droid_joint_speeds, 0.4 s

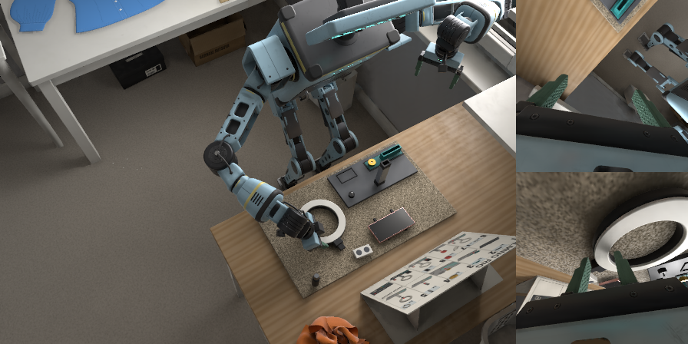R joints 94 60 -68 84 -78 68 124, 575 -334 806, 15 48 -86, -96 30 0, 40. L joints 141 59 -78 132 -62 104 -162, 342 239 1041, 0 0 -100, -86 -50 0, 110. Torso joints 355. Base. Camera 1039 -736 2267, -47 20 -86, 47 88 -5

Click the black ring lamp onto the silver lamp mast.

[-0.05, -0.07, -0.02, -0.05, -0.04, -0.08, 0.00, 0.63, 0.00, 0.00, 0.00, 0.00, 0.00, 0.00, 0.00, 0.00, 0.000, 0.000, 0.000, 0.000]
